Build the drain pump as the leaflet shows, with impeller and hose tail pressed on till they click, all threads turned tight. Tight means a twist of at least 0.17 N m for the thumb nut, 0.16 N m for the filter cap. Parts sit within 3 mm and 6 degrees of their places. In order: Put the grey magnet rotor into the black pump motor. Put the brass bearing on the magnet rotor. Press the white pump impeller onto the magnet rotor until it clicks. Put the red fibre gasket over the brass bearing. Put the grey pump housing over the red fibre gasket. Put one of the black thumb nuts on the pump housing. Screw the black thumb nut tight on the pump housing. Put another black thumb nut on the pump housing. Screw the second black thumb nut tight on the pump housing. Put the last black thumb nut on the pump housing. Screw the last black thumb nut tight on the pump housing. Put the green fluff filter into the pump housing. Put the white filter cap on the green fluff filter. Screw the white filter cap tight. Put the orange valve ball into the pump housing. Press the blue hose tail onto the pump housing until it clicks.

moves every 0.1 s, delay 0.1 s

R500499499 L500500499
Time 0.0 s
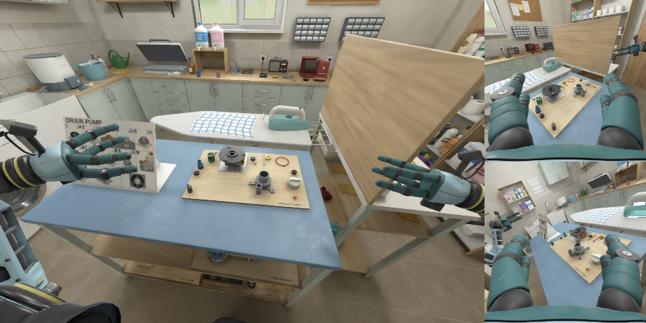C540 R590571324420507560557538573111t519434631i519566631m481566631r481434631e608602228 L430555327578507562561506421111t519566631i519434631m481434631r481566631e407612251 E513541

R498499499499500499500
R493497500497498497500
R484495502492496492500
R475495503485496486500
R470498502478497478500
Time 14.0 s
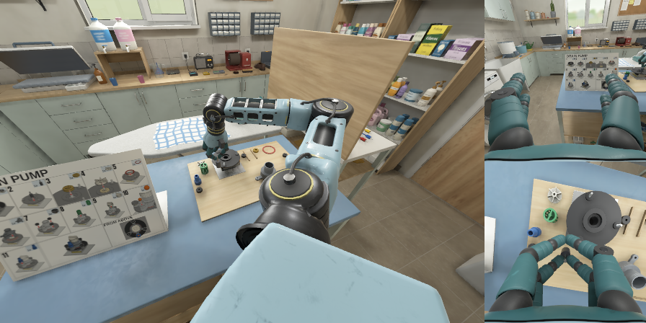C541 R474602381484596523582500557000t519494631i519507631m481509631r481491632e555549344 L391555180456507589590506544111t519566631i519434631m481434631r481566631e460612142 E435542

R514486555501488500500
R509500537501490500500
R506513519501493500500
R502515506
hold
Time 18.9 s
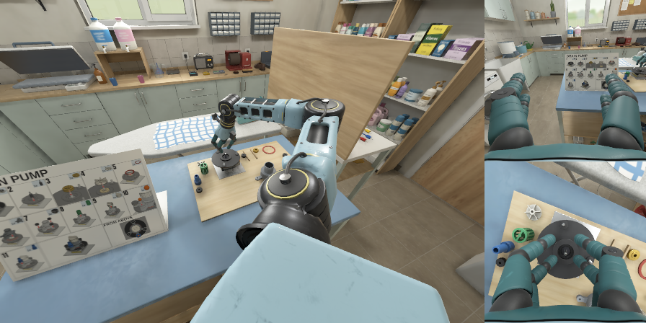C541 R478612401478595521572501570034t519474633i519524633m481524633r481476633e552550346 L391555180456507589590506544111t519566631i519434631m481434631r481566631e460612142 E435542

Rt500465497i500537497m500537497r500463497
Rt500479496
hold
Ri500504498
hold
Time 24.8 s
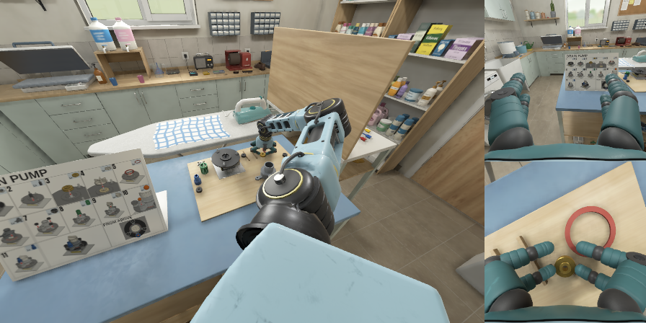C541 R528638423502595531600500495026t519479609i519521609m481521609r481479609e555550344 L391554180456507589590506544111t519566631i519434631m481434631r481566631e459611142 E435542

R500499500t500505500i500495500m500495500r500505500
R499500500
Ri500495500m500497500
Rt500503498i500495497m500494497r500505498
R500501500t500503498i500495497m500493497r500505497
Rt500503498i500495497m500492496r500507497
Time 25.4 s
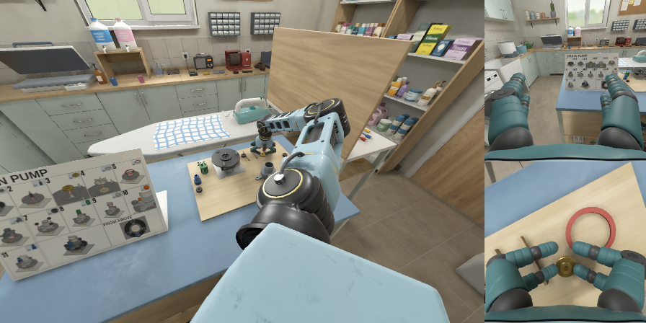C541 R528638423502595531600500495014t519485608i519515608m481519609r481482609e555550345 L390554180456507589590506544111t519566631i519434631m481434631r481566631e459611142 E435542

Rt500503499i500496498m500491496r500508496
Rt500502499m500491495
Rt500498502i500504503m500496500r500503500
Rt500497502
Rm500495499
Rm500494499r500504500
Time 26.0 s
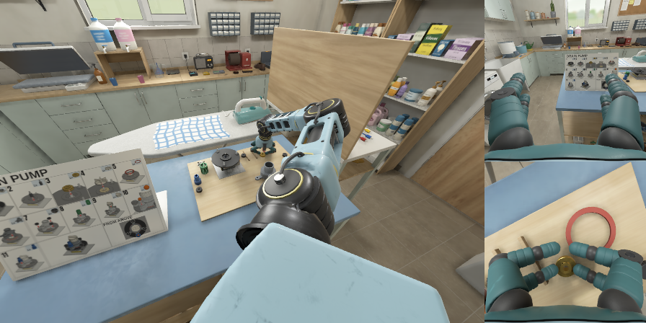C541 R528638424502595531600500495011t519486608i519513608m481519610r481482609e555550345 L390554180456507589590506544111t519566631i519434631m481434631r481566631e459611142 E435542

hold
Rm500493498r500505499
hold
Rm500492497
Rr500506498
Rm500491496
R500495500r500507497
R500483500500499500500m500490495
R492471497500496500500r500508496
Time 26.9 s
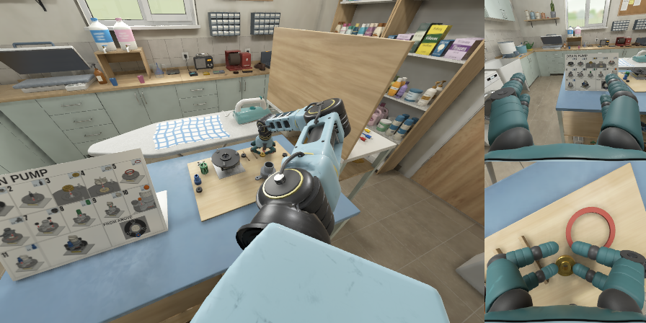C541 R528637423502595531600500495014t519485609i519515609m481518611r481482611e555550344 L391554180456507589590506544111t519566631i519434631m481434631r481566631e459611142 E435542

R479461490500491500500m500490494
R463460483500488500500r500509494
R448462477500486500500m500490493r500510493
R439466474500485500500m500492495r500507495e500500500
R435469473500484500500m500503501r500498501e495504504
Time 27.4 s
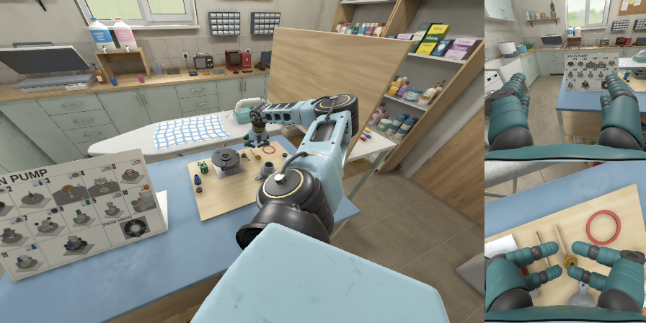C541 R515623418498595531600499509014t519485609i519515609m481509606r481489607e558546342 L390554180456507589590506544111t519566631i519434631m481434631r481566631e459611142 E435542

R434469473499484500500m500506504r500495503e490506507
R433469472499484501500m500507504e485507510
R435471472499485501500e483510511
R439475473500485500500e479511512
R451487479500487500500
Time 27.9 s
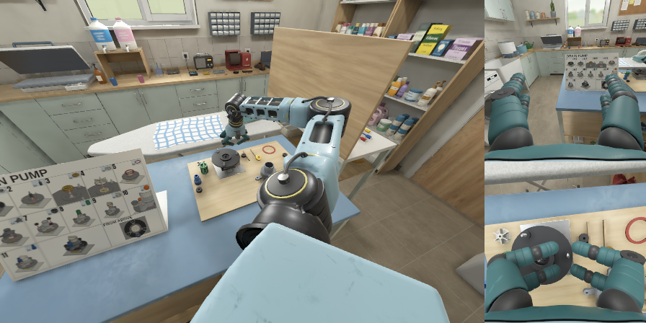C541 R488611407491595530595500531014t519485609i519515609m481515609r481485609e555549344 L391554180456507589590506544111t519566631i519434631m481434631r481566631e459611142 E435542

R470505486500489500500
R486515493
R497513497
hold
hold
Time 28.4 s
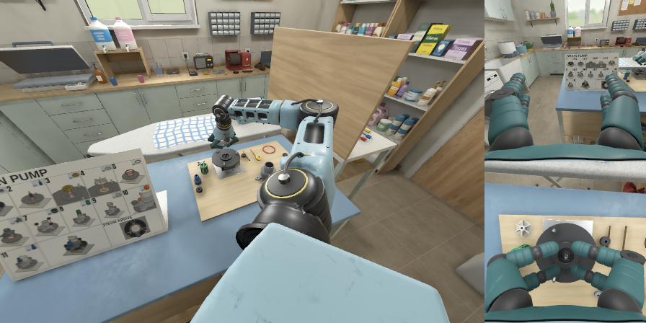C541 R478613403488595528591499541014t519485609i519515609m481515609r481485609e550551347 L391554180456507589590506544111t519566631i519434631m481434631r481566631e459611142 E435542

hold
hold
R505494501500501500500t500489501i500511501m500511501r500489501
R513490504500504500500t500488503i500512503m500512503r500488503
R529495509500508501500r500489503
R545505513500512501500r500494502
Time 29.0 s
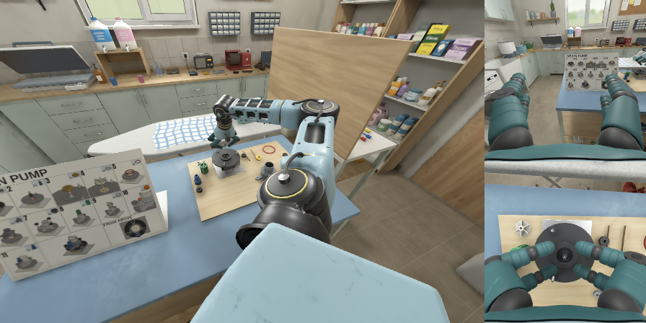C541 R480612403488595529591499540029t519477610i519522610m481522610r481478610e550551347 L391554180456507589590506544111t519566631i519434631m481434631r481566631e460611142 E435542

R558514517500515500500
R565518520501517500500m500501500
R568520521501518500500
R568521520501518500500
R563523518501517500500
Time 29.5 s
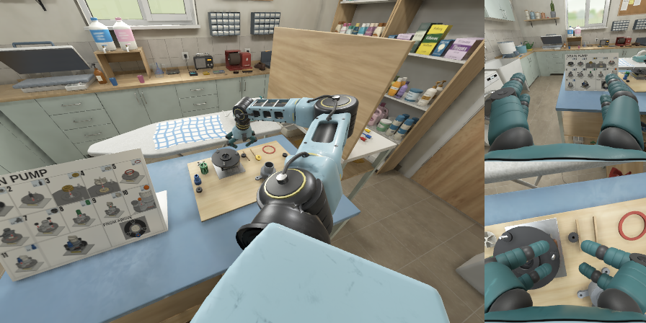C541 R501616411493595531598500521038t519473612i519527612m481527612r481473612e558546342 L391554180456507589590506544111t519566631i519434631m481434631r481566631e459611142 E435542

R554525516501516500500
R537527510501513500500e501503500
R519527505501509500500e497506503
R506520501e496506504
Re497504503
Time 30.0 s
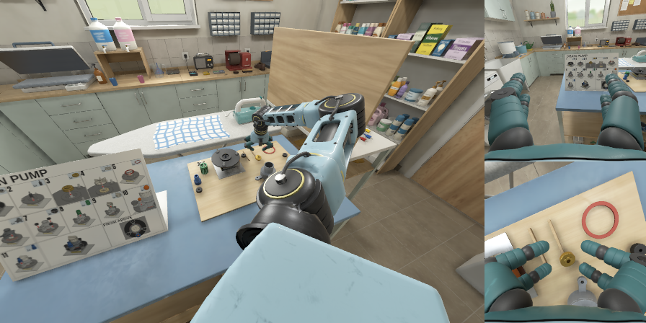C541 R521627417499595532600501500038t519473612i519527612m481527612r481473612e560546340 L390554180456507589590506544111t519566631i519434631m481434631r481566631e459611142 E435542

hold
hold
hold
hold
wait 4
R499501498500493500500
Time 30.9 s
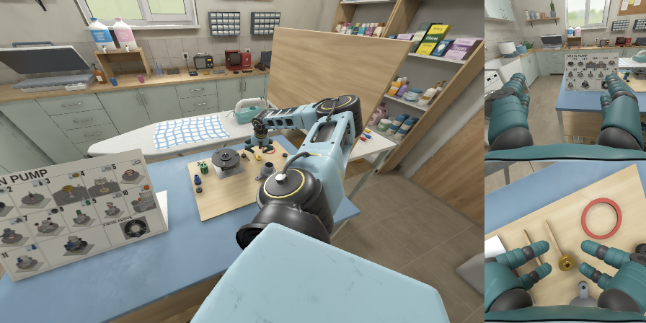C541 R521630417500595533600500499038t519473612i519527612m481527612r481473612e560547341 L391554180456507589590506544111t519566631i519434631m481434631r481566631e459611142 E435542

R498502497500485500500
R497503496500479500500
R497503496500476500500
R497503495500475500500
R498503496500475500500
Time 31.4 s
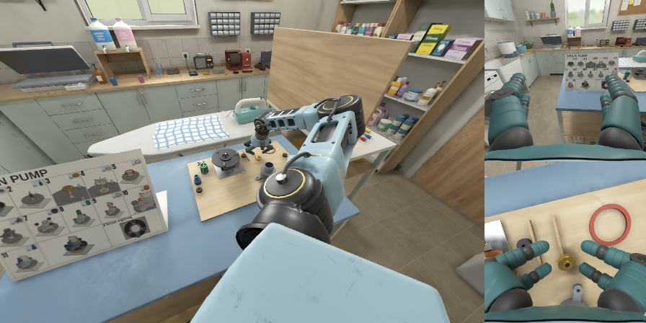C541 R520632416493595532598500522038t519473612i519527612m481527612r481473612e561546340 L391554180456507589590506544111t519566631i519434631m481434631r481566631e459611142 E435542

R497503496500475500500
R497503496500475500500
R497503496500475500500
R498504497500476500500
R498507497500479500500
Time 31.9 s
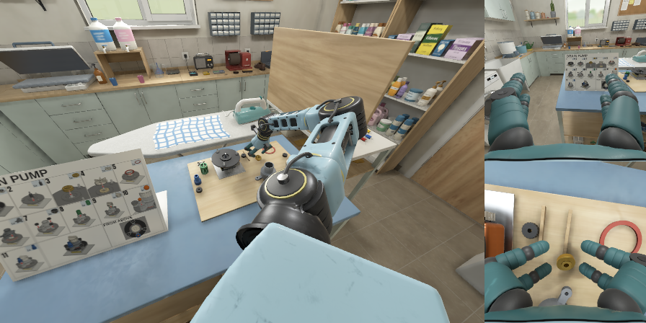C541 R518633415482595527584500555038t519473612i519527612m481527612r481473612e562547340 L391554180456507589590506544111t519566631i519434631m481434631r481566631e459611142 E435542

R498511497500484500500
R498513497500490500500
R499514498
R500510499
hold
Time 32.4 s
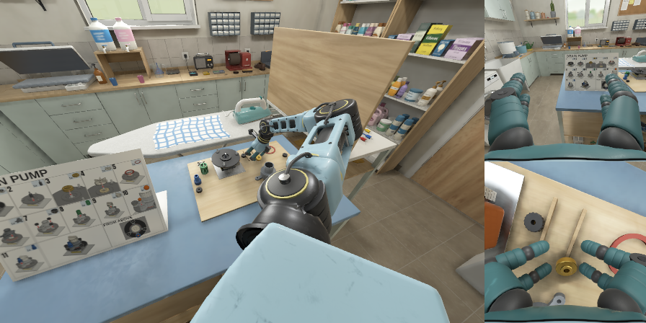C541 R517638414478595523572500569038t519473612i519527612m481527612r481473612e560549341 L391554180456507589590506544111t519566631i519434631m481434631r481566631e459611142 E435542

R501501499
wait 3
R500500499t500503498i500498498m500498498r500503498
hold
Ri500498498m500498498
R500500500t500503498i500497498m500497498r500503498
Rt500501499m500497499
Rt500508495i500488493m500487493r500512493
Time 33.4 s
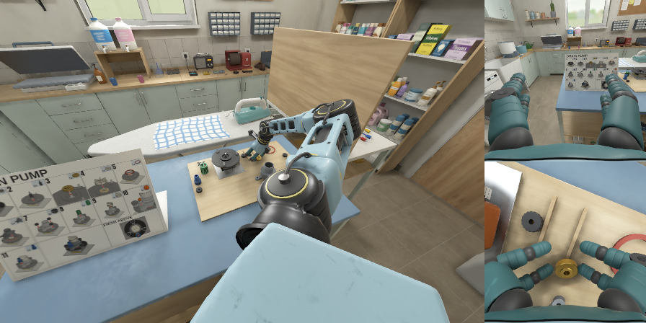C541 R518639414478595523572500569033t519476610i519525610m481525610r481475610e560550341 L391554180456507589590506544111t519566631i519434631m481434631r481566631e459611142 E435542

Rt500503499i500496498m500496498r500505498
Rt500499501i500501501m500501501r500499501
Rt500497502
hold
R503499498r500499501
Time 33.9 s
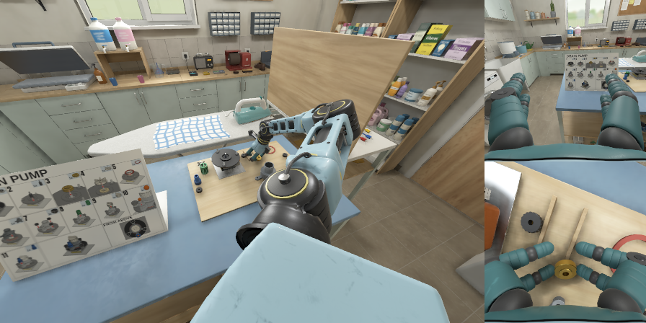C541 R517639414478595523572500569026t519478609i519521608m481523609r481478609e559550341 L391554180456507589590506544111t519566631i519434631m481434631r481566631e459611142 E435542

R509500498
R514500498e507501495
R517500498r500500499
R515499499
hold
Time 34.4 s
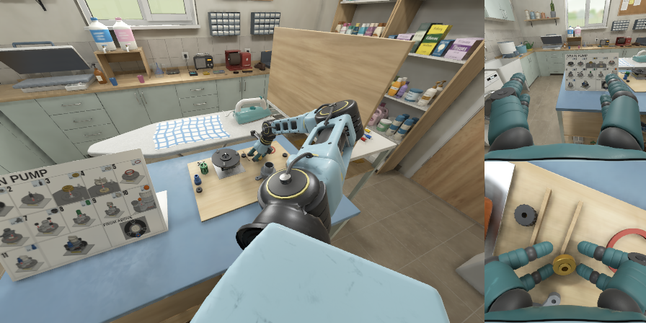C541 R521639414478595523572500569028t519478609i519523609m481523610r481477610e561550340 L391554180456507589590506544111t519566631i519434631m481434631r481566631e459611142 E435542

R504499499
hold
hold
Rt500496502i500504502m500504501r500496502
Rt500495503i500505503m500504502r500495503
Rm500504502r500496503
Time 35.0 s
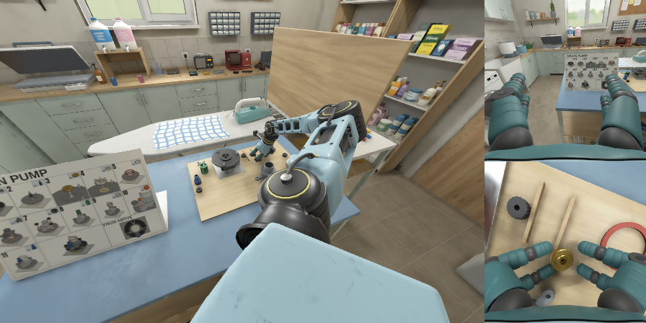C541 R523639413478595523572500569032t519476610i519524610m481524610r481476610e562550340 L391554180456507589590506544111t519566631i519434631m481434631r481566631e459611142 E435542

hold
Rt500499500m500502501r500498501
R500499499m500502501r500498501
R500497499
R501495499m500502501
R501493499
R501491499m500501500
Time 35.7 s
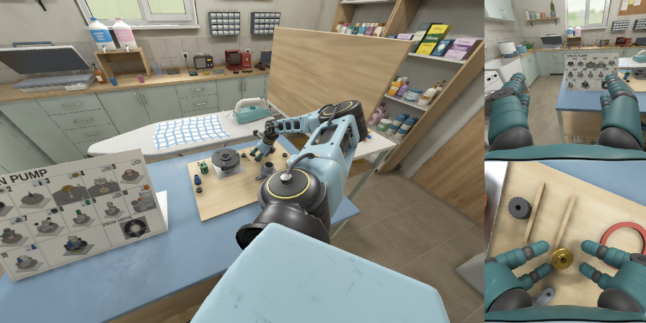C541 R523638413478595523572500569038t519473612i519527612m481528612r481472612e562549339 L391554180456507589590506544111t519566631i519434631m481434631r481566631e459611142 E435542

R500490499m500499500
hold
hold
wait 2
R496499500
R491500501501499501500
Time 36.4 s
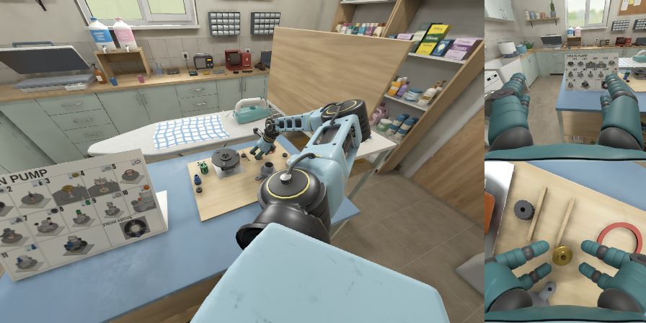C541 R523636413478595523572500569038t519473612i519527612m481527612r481472612e563548338 L391554180456507589590506544111t519566631i519434631m481434631r481566631e459611142 E435542

R491505501
R495509501m500501500
R500509503
R505505505
R508501506
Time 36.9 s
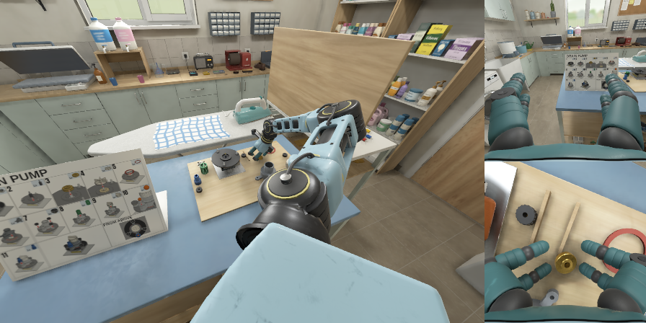C541 R521638414477594524572500570038t519473612i519527612m481527612r481472612e562549340 L391554180456507589590506544111t519566631i519434631m481434631r481566631e459611142 E435542

R508499507
R508499507
R508499507
R506497504
R503494501r500501500
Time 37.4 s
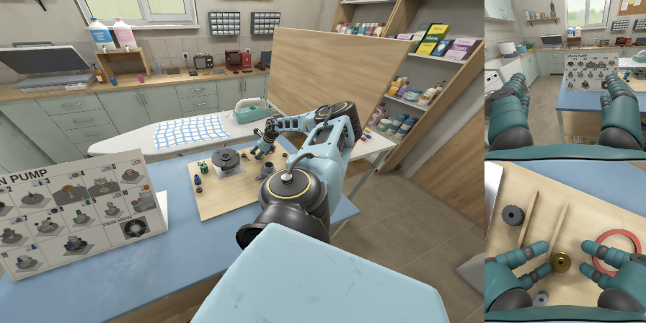C541 R524639417477594524572500570038t519473612i519527612m481528612r481472612e560551341 L391554180456507589590506544111t519566631i519434631m481434631r481566631e459611142 E435542

R500490499
R499486499
R499488500
hold
Rr500499500
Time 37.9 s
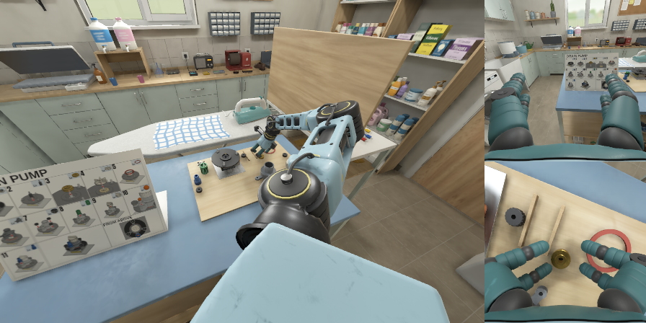C541 R524635418477594524572500570038t519473612i519527612m481528612r481473612e561550340 L390554180456507589590506544111t519566631i519434631m481434631r481566631e459611142 E435542

R500499499
hold
hold
R496500498500493500500t500503498i500498498m500497498r500503498
R491502498499485499500
R489505497499481499500t500503498i500498498m500497498r500503498
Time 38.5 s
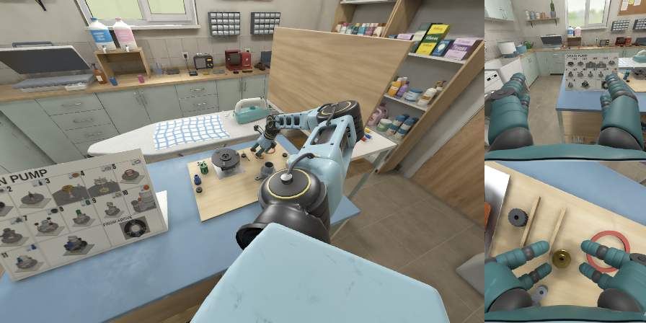C541 R524635418476594523569500572036t519474611i519527611m481527611r481473611e561550340 L390554180456507589590506544111t519566631i519434631m481434631r481566631e459611142 E435542

R489507498499481499500t500503499i500497498m500497498r500503498
R493509498499487499500t500504499i500497499m500497499r500503499
R496509499i500496499m500497499r500503499
R499506499t500502499i500498499m500498499r500502499
Rt500505497i500493496m500493496r500507496
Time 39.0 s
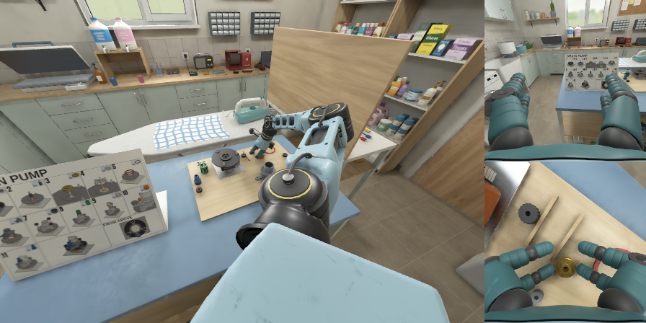C541 R520638417474595516553500585027t519479609i519523609m481523609r481477609e558552343 L391554180456507589590506544111t519566631i519434631m481434631r481566631e459611142 E435542

Rt500500501i500499500m500499500r500501500
R501500499t500499501
Rm500502502
Rr500499501
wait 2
Rt500505500i500495500m500495500r500505500
hold
Ri500495500m500500499r500505500
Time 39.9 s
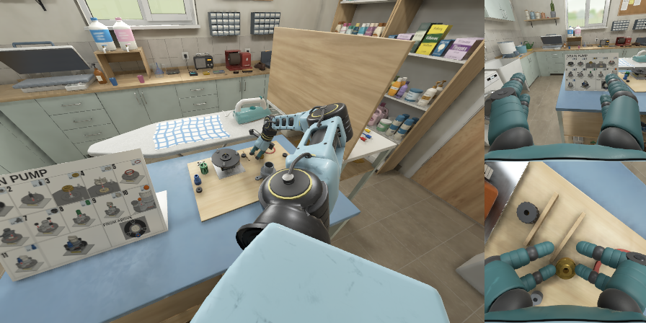C541 R520639417474595516553500585024t519480609i519520609m481521609r481480609e557552343 L391554180456507589590506544111t519566631i519434631m481434631r481566631e459611142 E435542

Rt500501498i500497497m500496497r500503497
Rt500503498i500495497m500493497r500506497
hold
Rt500503499i500496498m500492497r500506497
Rt500502499i500497499r500507497
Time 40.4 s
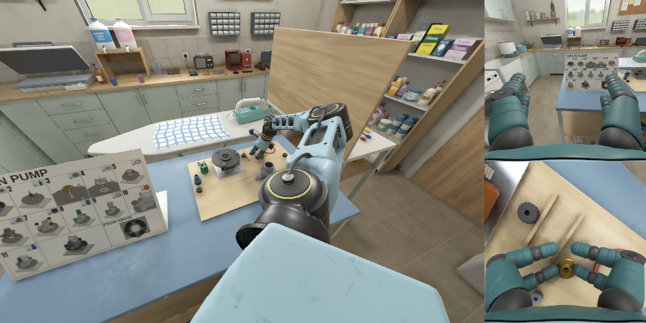C541 R520638417474595516553500585011t519486607i519513607m481518608r481483609e557552343 L391554180456507589590506544111t519566631i519434631m481434631r481566631e459611142 E435542

Rm500491496r500508496
Rt500498502i500504503m500497500r500502500
Rr500503500
Rm500496500
Rr500504500
R500499499m500495500
R500497499
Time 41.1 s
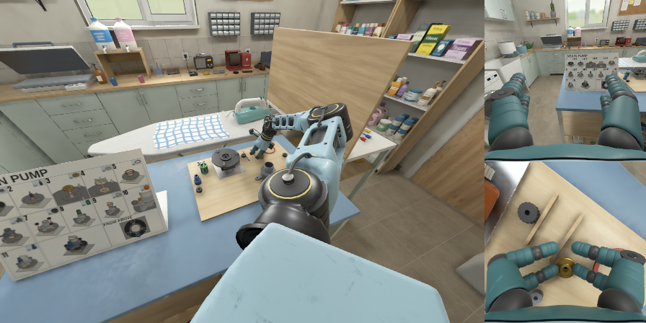C541 R520638417474595516553500585014t519485609i519515609m481518610r481483610e557552343 L391554180456507589590506544111t519566631i519434631m481434631r481566631e459611142 E435542

R500494499m500494499r500505499
R500491499m500494498r500505498
R500488499m500494497
R500487499r500506496
R500490499m500493496
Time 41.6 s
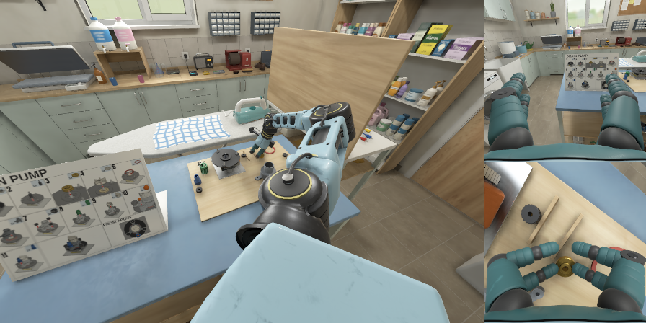C541 R520635417474595516554500584014t519485609i519515609m481517611r481483611e558552342 L391554180456507589590506544111t519566631i519434631m481434631r481566631e459611142 E435542

Rm500494496r500506496
Rm500493495r500507495
hold
Rm500493494
Rr500507495
Rm500493493r500508494
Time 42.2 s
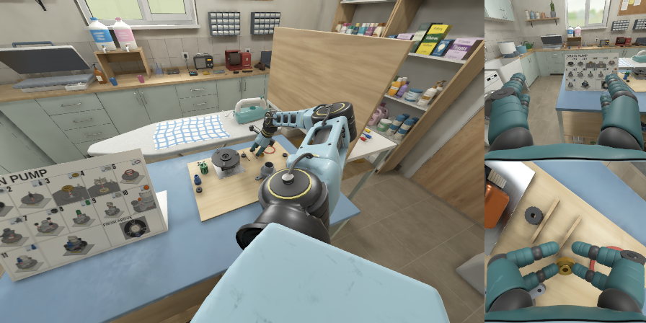C541 R520634417474595516553500585014t519485609i519515609m481517611r481483611e559551342 L391554180456507589590506544111t519566631i519434631m481434631r481566631e459611142 E435542

hold
Rm500492494
Rr500509493
R498493498
R494482497499501498500m500491494
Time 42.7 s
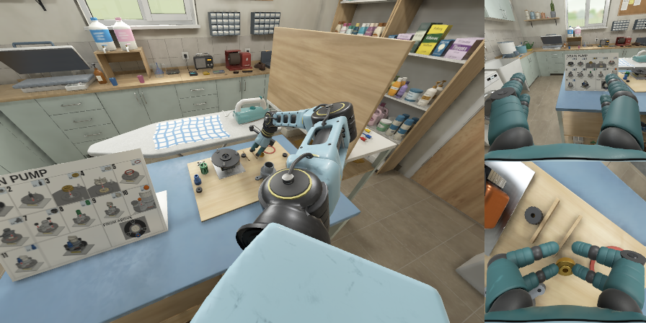C541 R520634417474595516553500584014t519485609i519515609m481517609r481483610e559551342 L391554180456507589590506544111t519566631i519434631m481434631r481566631e459611142 E435542

R484473493498502497500
R469470489496503495500m500490494r500510493e497498502
R457471485495504493500e491500505
R449473483495505492500e485505510
R447474482495505492500e479506513
